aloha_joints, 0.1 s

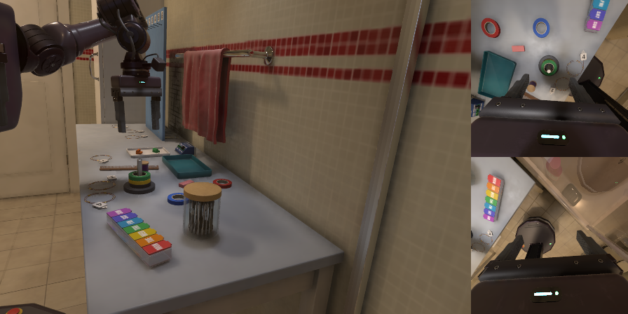R joints -19 145 38 116 -67 47 154, 418 -217 244, 0 0 -100, 0 -100 0, 110. L joints 145 63 -123 135 -82 24 131, 362 235 169, 9 -5 -99, -46 -89 0, 82. Torso joints 591. Base. Camera 791 -436 316, -24 93 -26, 96 27 8
[2.535, 1.105, -2.150, 2.363, -1.424, 0.424, 2.283, 0.75, -0.326, 2.525, 0.665, 2.025, -1.176, 0.821, 2.688, 1.00, 0.591, 0.000, 0.000, 0.000]

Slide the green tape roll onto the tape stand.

done
